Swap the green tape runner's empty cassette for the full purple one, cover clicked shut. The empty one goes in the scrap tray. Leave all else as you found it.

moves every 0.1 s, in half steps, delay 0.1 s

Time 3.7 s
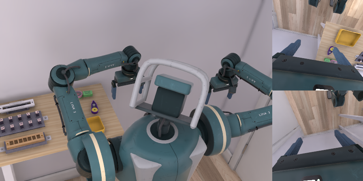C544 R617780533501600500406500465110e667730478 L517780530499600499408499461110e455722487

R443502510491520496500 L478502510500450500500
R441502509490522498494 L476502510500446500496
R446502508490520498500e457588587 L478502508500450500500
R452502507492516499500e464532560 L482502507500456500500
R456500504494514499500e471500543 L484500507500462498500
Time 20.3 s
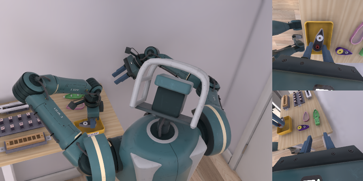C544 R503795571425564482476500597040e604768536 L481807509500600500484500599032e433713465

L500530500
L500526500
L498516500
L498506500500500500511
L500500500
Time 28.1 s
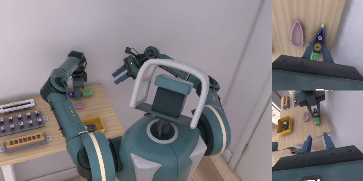C544 R503795571425564482476500597040e604769537 L461813560500600500475500597032e449736488

hold
hold
L500502500500500500513
hold
hold
hold
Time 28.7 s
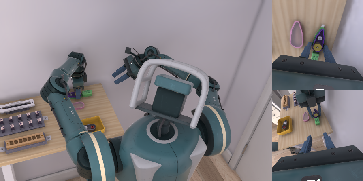C544 R503796571425564482476500597040e604769537 L461814559500600500475500597045e449737488

L500492500
L500480500
L500468488
L500462465
L499468443500502498504
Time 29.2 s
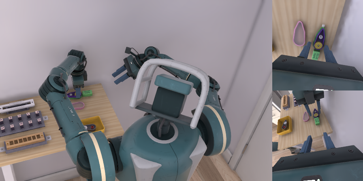C544 R503796571425564482476500597040e604769537 L461809558499600500475500597045e448735487

L500488427
L501502429500502500500
L502506447
L502504470e475504479
Le487508491
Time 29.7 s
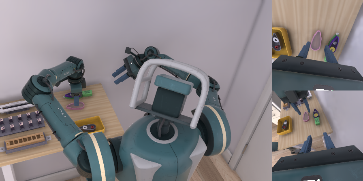C544 R503795570425564482476500597040e604769537 L460807542500600501476499597049e436725476

hold
hold
hold
hold
L500508500
L500518502
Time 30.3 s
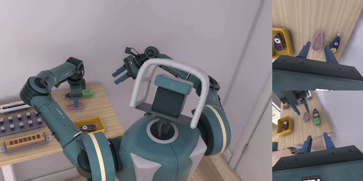C544 R503795571425564482476500597040e604768537 L460807541500600500476500597049e435726475

L498528502
L498532502
L500528502
L500522502
L500512500
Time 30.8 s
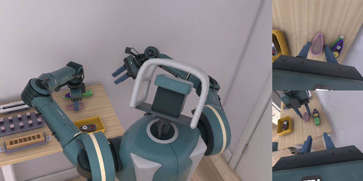C544 R503795571425564482476500597040e604768537 L460814542500600500476500597049e435730476

hold
hold
L500500500500502500460
L500500500500502500460
L500500500500500500460
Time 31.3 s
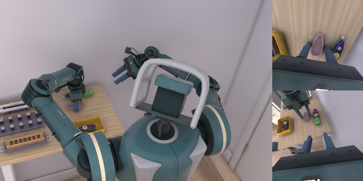C544 R503795571425564482476500597040e604768537 L460815542500600500477500597043e435731477

L500500500500498500461
hold
hold
L500486500
L499472504500502498500
L494456519504502491500
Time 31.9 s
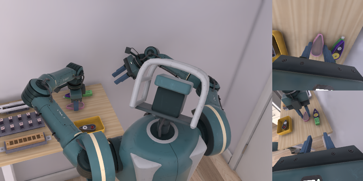C544 R503796571425564482476500597040e604768537 L460814542500600500476500597038e435730476

L487454536509500483500
L479470557513498474500
L475490567516498470500
L477502557513500474500
L484500540512500482500
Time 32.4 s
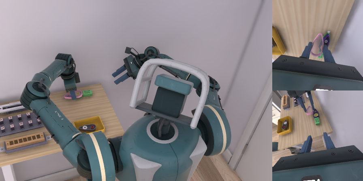C544 R503795571425564482476500597040e604768536 L457806553517598508476496597038e433734476

L494500519
hold
hold
L500500500
hold
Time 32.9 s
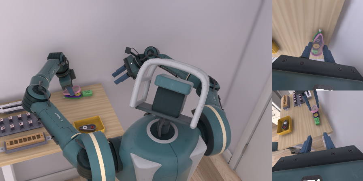C544 R503795571425564482476500597040e604768537 L455806558525596513475493597038e434738477

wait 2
L500506500
L498512500500502500500
L498516500
L500514502
L506508503
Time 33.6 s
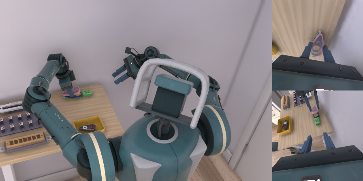C544 R503795571425564482476500597040e604768537 L455809558525596513476494597038e434739477

L510504502
L510504502499500506500
L506506501496498511500
L502508502495496515500
L502506502497494514500
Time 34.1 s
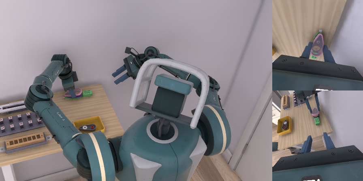C544 R503795571425564482476500597040e604768537 L456810559520597511476494597038e436739479

L502504502498496510500
L502504500497496507500
L502504500497500506500
L500502500499502508500
L500504500496504509500
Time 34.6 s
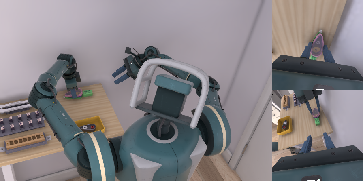C544 R503795571425564482476500597040e604768537 L457811559512599510474494596038e439738481

L502504500491502513500
L502504500487500514500
L500500500485500513500
hold
hold
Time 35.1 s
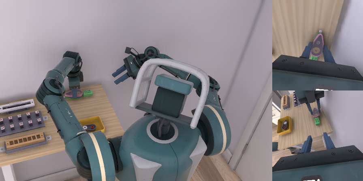C544 R503795571425564482476500597040e604768537 L457812559501600500476500597038e445737486

hold
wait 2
L500504500500502500500
L500510500500504500500
L500514500500504500500
L500516500
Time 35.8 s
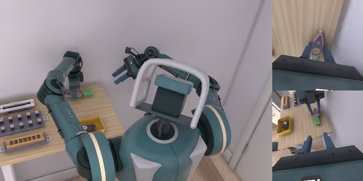C544 R503795571425564482476500597040e604768537 L457813559500600500477500597038e446738486

L500522500
L500528500
L500530500
hold
L500532500
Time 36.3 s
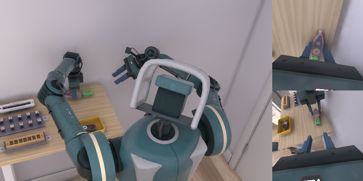C544 R503795570425564482476500597040e604768536 L457813559501600501478499598038e446739487

L500530500498500502500
L500518500
L500506500
L500498500
L500490500
L500488500
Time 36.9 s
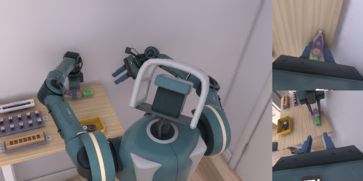C544 R503796571425564482476500597040e604769537 L457813559500600500478500598038e446739487

L500490500
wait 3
L500500500
hold
hold
L500504500
L500510500
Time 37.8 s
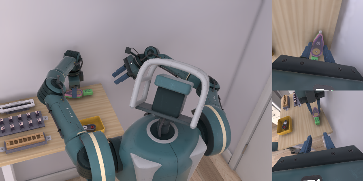C544 R503795571425564482476500597040e604768537 L457811559500600500478500598038e446738486

L500510500
L500508500
hold
L500500500500500500518
L500500500
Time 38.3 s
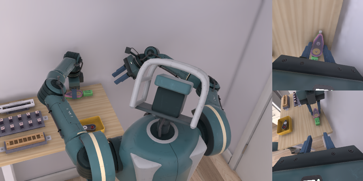C544 R503795571425564482476500597040e604768537 L457813559500600500478500598038e446739487

hold
hold
L500498500
L500488500
L500472500
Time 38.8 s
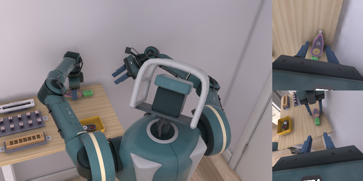C544 R503795571425564482476500597040e604768537 L457813559500600500478500598056e446739487

L498452498
L495436495500500500505
L484424489
L475424483500500500507
L464430475
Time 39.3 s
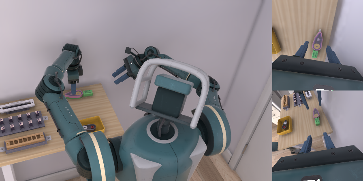C544 R503795571425564482476500597040e604768537 L455800558500600500478500598061e444732484

L461440470
L466458475e481470472
L477472483
L489488492
L496496497500500500503
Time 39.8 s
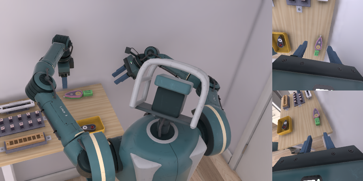C544 R503795570425564482476500597040e604768537 L447786552500600500478500597068e439723477

hold
hold
hold
hold
hold
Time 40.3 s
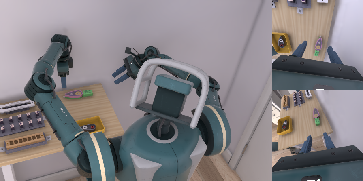C544 R503795571425564482476500597040e604768537 L446786552500600500478500597071e438723477

hold
hold
hold
hold
hold
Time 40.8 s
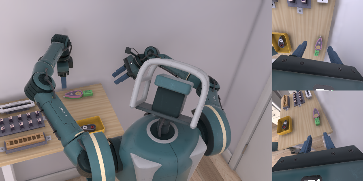C544 R503795571425564482476500597040e604768537 L446786552500600500478500597071e439723477

hold
hold
hold
hold
hold
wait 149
done
